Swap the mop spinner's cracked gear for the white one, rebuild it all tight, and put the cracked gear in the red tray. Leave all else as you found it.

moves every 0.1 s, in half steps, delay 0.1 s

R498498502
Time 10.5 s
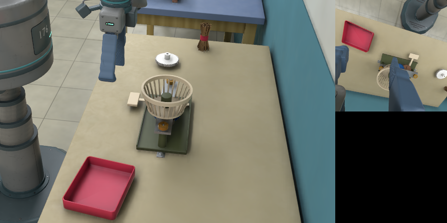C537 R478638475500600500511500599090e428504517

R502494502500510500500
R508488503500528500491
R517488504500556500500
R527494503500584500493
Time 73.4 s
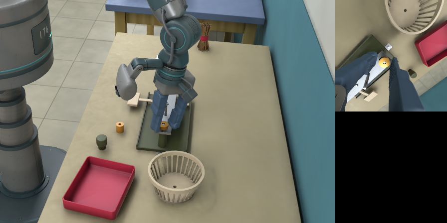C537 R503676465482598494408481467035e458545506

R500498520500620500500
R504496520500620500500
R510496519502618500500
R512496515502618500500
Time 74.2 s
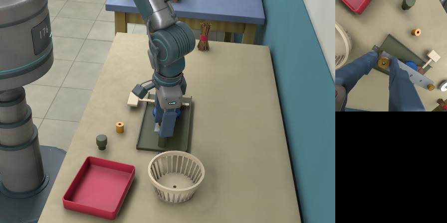C537 R506677471497598519487481597035e454546500

R515498494500620500500
R513496492500620500500
R511496489500620498500
R509496487500618498500
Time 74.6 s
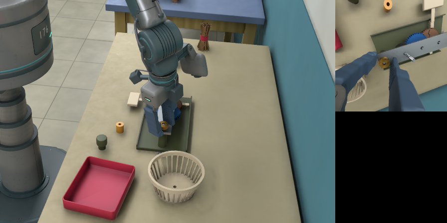C537 R510677469513598514568481571035e452542500

R506496485500610500500
R502498486500604500500
R496498486498596500500
R495496489498590500500
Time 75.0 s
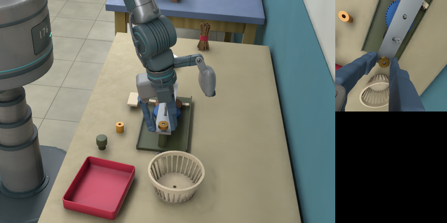C537 R512677466519598500598481498035e452538502

R495496489498586500500
R491498495500566500500
R488500501500542500465
R490500503498522500500
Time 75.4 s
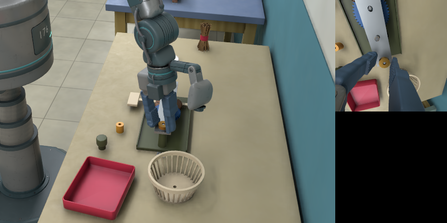C537 R511677464516598489580481443035e453537505

R496502502
hold
hold
hold
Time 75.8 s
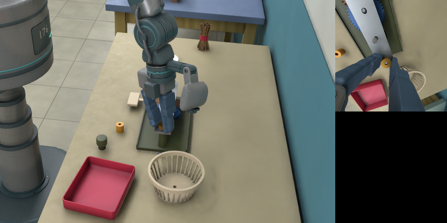C537 R510677464515598487574480436023e453537506

hold
hold
R501500506502474500500
R503500508502448500500
R503500512502428502500
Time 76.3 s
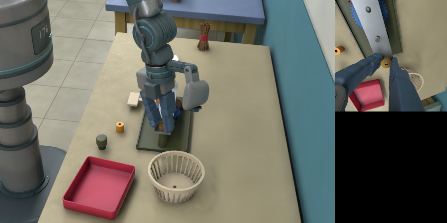C537 R510677464517598489582480446023e453537505

R504500514500416502500
R502500514500408500500
R500500516500398500500
R496500517500390500500
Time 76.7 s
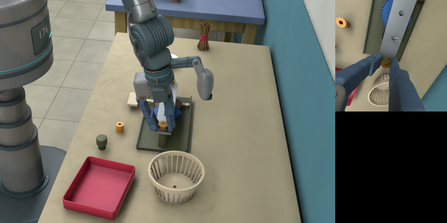C537 R510677466519598499598480494023e451538503

R494500517500384500500
R490500517500380500500
R488500515500378500500
R485498514500378500500
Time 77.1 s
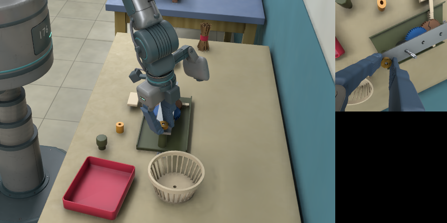C537 R509677469513598515562481576023e451541500

R483498510500378500500
R483498506500378500500
R482496504500378500500
R482496500498378500500
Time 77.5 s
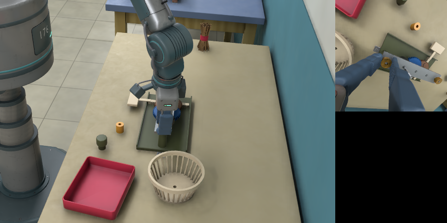C537 R506677469496598519480480596023e454546499

R483496496498378500500
R485494494500378500500
R487494491500378502500
R491494489498378500500
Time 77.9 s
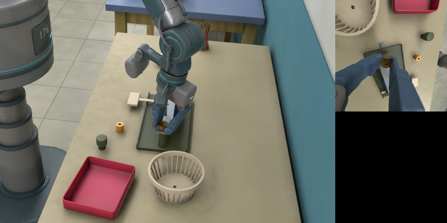C537 R504677468483598509413481546023e457548502

R495492489498378500500
R497492488500378500500
R501492488500378500500
R503492490500386500500
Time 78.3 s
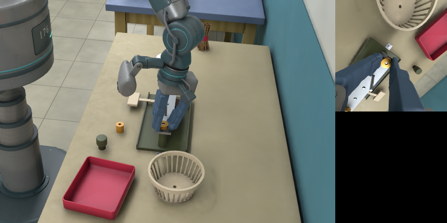C537 R504677465483598493410481461023e458545506

R503492494500418502500
R502492498498456500500
R498492500500482500500
hold
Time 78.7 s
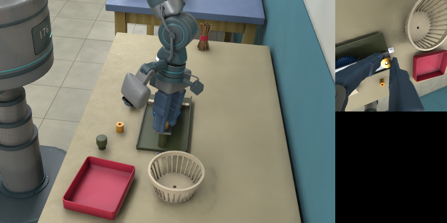C537 R505677463488598485439481423023e458542508

hold
R496492502500498500512
hold
hold
hold
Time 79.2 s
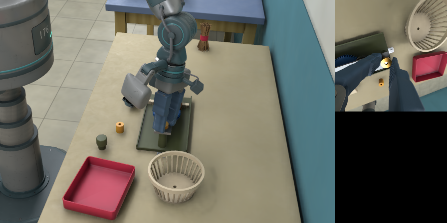C537 R505676463489598485441481422033e458542508

hold
R494500503500532500500
R487500506500580500500
R485500512500610500500
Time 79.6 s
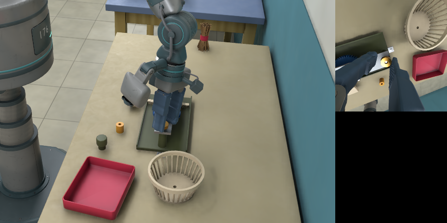C537 R504676463488598485439481423035e458542508

R490498517500618500500
R494496521500620500500
R498496520502620500500
R502498520502620500500
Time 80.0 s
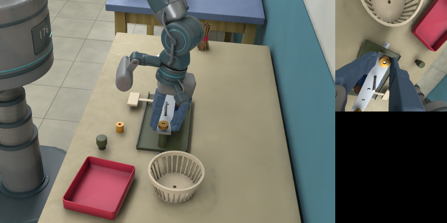C537 R502676466481598500402481501035e458546505

R506498519502620500500
R510498517500620500500
R513496513500620500500
R513496507502598498500
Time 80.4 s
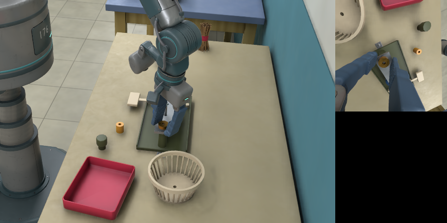C537 R504676470488598515439481577035e456547502

R510500499502566498464
R506500495500534500500
R502500498500512500500
hold
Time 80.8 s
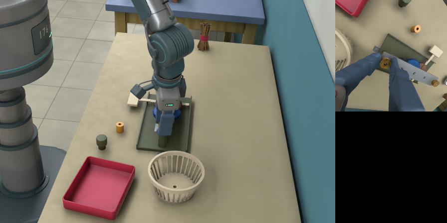C537 R506677470497598519487480597024e454547499

R498498504
hold
hold
R492498503498450498500
R486498500498400498500
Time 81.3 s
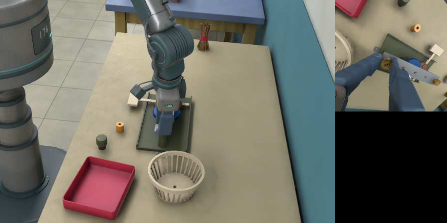C537 R506677469497598520488480597024e454547499

R486496498498380500500
R487496493498378500500
R489496491500378502500
R491494489500378502500
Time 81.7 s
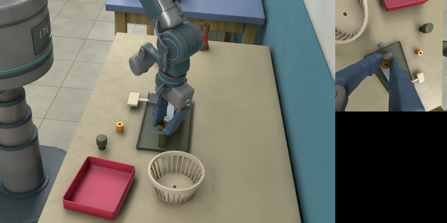C537 R504677468485598512422481560024e457548502

R495494489498378500500
R497492488498378500500
R501492488498378500500
R503494490498384500500
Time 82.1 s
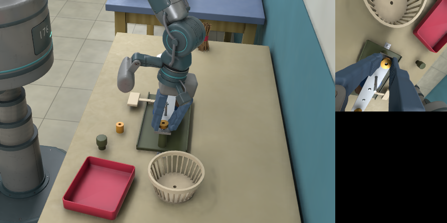C537 R503676465482598496404481478024e458546506

R503496494498414502500
R502496498498448502500
R500496502500476500500
R498496502
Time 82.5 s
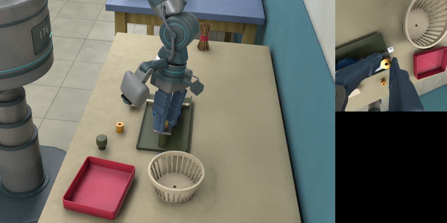C537 R505676463487598485437480425024e458542508

R496496502500498500500
hold
R496494502
R498480502
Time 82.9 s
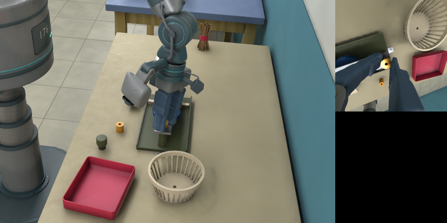C537 R505676463488598484439481423024e458542508

R499462506500504500500
R506438517500518500500
R518428532500538500500
R532448551500562500500
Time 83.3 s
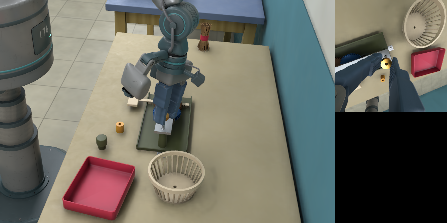C537 R505669465488598485435481426024e456537510

R540478568502580502500
R543500576502590502500
R545510577502592500500
R545516577500592498500
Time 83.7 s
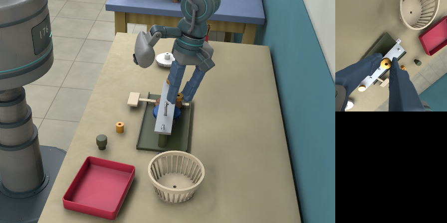C537 R513663477481598494406480471024e460538516

R545522575500590498500
R545526575502590498500
R545530573502590498500
R545534573502588498500
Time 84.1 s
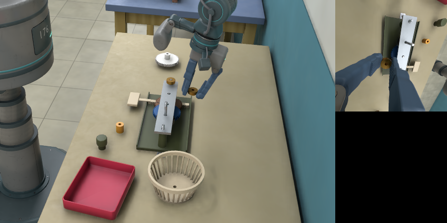C537 R523668493481598507409480536024e466546520

R544538571500588498500
R544542569500586498500
R544548568502584498500
R541558564502580498500
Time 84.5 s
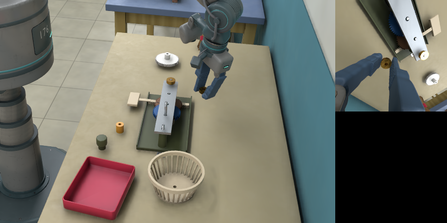C537 R533676508489598516449481584024e471552524

R536564554500570498500
R524556536500546498500
R512542519500524496500
R503522506
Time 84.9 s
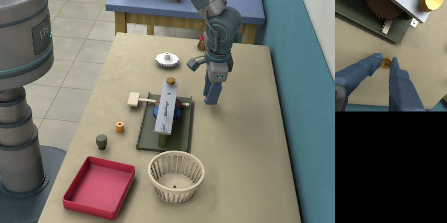C537 R541689519497598519495480598024e475561528

hold
hold
hold
hold
hold
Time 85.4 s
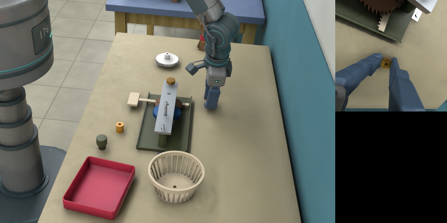C537 R541692520500598519498481598024e475563528

R498496500
hold
R498496500
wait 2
R498502500
R498508500
R498508500
R498506500500500500511
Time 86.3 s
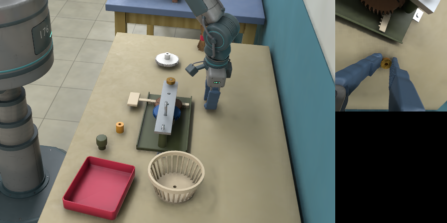C537 R541693520500598519498481598024e475564528

hold
hold
hold
hold
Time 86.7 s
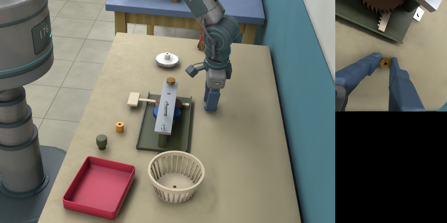C537 R541693520499598520498480598031e475564528

hold
hold
hold
R498500498
R496492502
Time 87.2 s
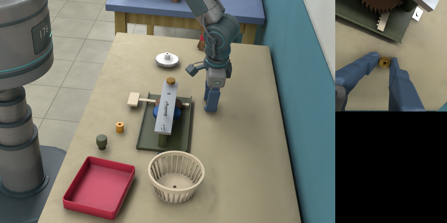C537 R541693520499598519498481598032e475564528

R494468503500502500500
R488442503500506500500
R472420503500514500500
R452412503500522500500
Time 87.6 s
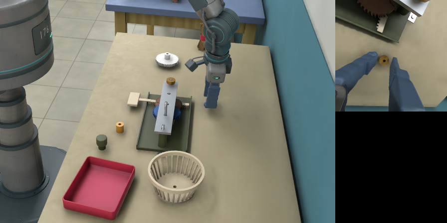C537 R541688520500598519500481598035e474558529

R432422504500532500500
R416440505500542500500
R406468507502548502500
R406490507502546502500
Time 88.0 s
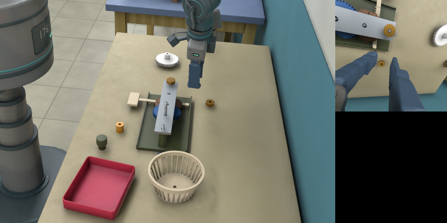C537 R530673521504598519518481596035e465536529

R434518505500532502500
R468534506500516500500
R490534503
R496518498500500500465
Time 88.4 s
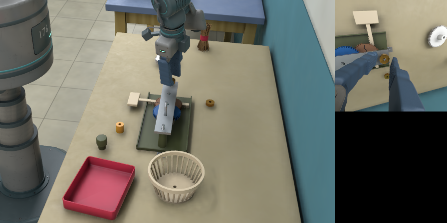C537 R514675522509598517545480587035e461530528

R496504496
hold
hold
hold
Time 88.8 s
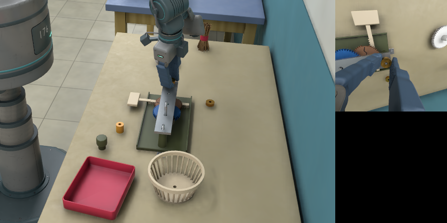C537 R513677521509598517545480587023e462531527

hold
hold
hold
R498500504498490502500
R494500505498472502500
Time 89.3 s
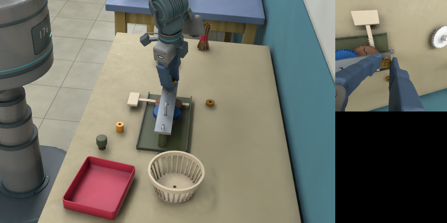C537 R513677521509598518545480587023e461531527

R491500505498432500500
R485500506498396500500
R482500502498380500500
R482500500500378500500
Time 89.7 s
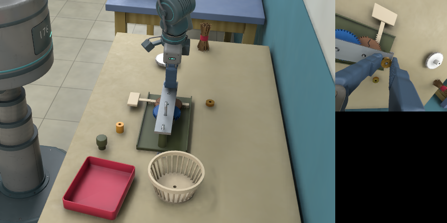C537 R511677522498598520493480598023e463533527

R483500496500378500500
R485500494500378498500
R487500491500378498500
R489500489498378500500
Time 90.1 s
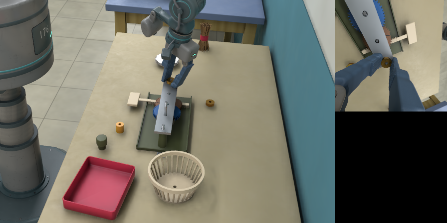C537 R509677520484598512420480556023e465536529

R492500487498378500500
R496500486500378500500
R498500486500378500500
R503500488500378500500
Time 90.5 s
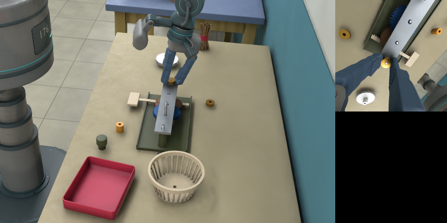C537 R508677517481598495406480473023e467536534

R505500487500378500500
R507500491500384500500
R505500493500418500500
R502500498500456500512
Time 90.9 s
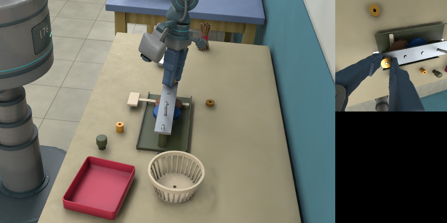C537 R510677515491598483457480412023e466533538

R500500498500482500500
hold
hold
hold
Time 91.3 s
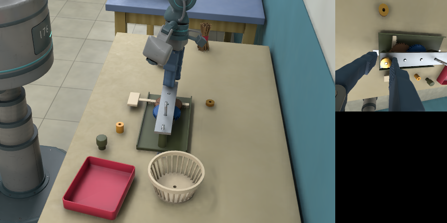C537 R510677515493598482468481407035e466532538

hold
R490494501500548500500
R482492502500598500500
R481494508500618500500
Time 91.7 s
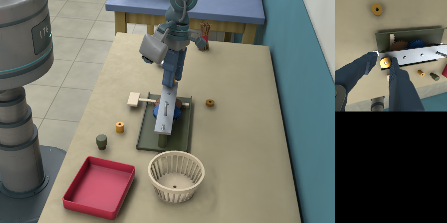C537 R509677515489598484447481417035e466533538

R486496516500620500500
R490498519500620500500
R494498519500620500500
R498498518502620500500
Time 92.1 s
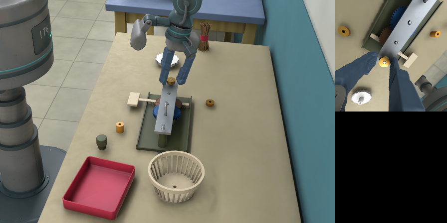C537 R507676518481598497403480489035e466535535

R504496520502620500500
R508498517502620500500
R510498517500618500500
R513498513500618500500
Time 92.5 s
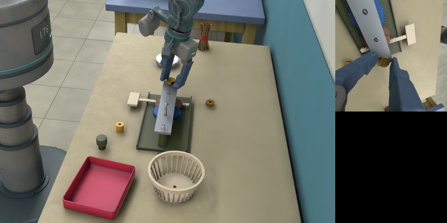C537 R508677521486598514430480569035e465535530

R515496508502620498500
R517496504502620498500
R516496500500620500500
R518498498500618500500
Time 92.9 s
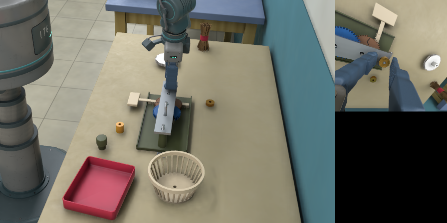C537 R512676523502598520510480598035e463533528

R515498494500618498500
R513498490500620498500
R509498487500616500500
R507496487500600500500
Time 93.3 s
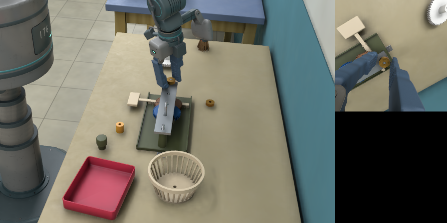C537 R515677521516598511582481554035e461530529

R503496490500582498500
R501498490500574498500
R497498490498570500500
R495498491498564500500
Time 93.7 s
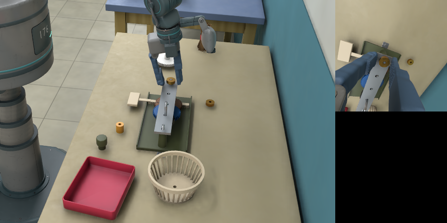C537 R516676518520598500598480496035e461528531

R495498492500562500500
R495498491500562500500
R495498491500566500500
R493498493498568500500
